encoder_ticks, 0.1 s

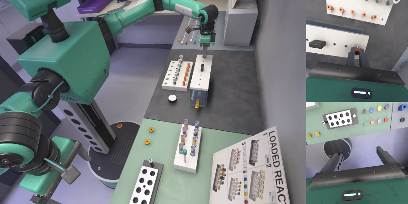R joints 10 95 18 119 -71 112 -147, 382 -479 321, 0 0 -100, 0 -100 0, 110. L joints 99 51 -96 91 -85 90 40, 635 321 174, 0 0 -100, 1 100 0, 14. Torso joints 630. Base. Camera 680 -546 748, -30 61 -74, 95 28 -15
2167,3133,2253,3398,1245,3321,373,110,3172,2623,952,3086,1085,3076,2504,14,630,0,0,2048

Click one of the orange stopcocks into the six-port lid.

2167,3132,2253,3398,1244,3321,374,110,3173,2622,953,3086,1086,3078,2504,28,631,0,0,2048
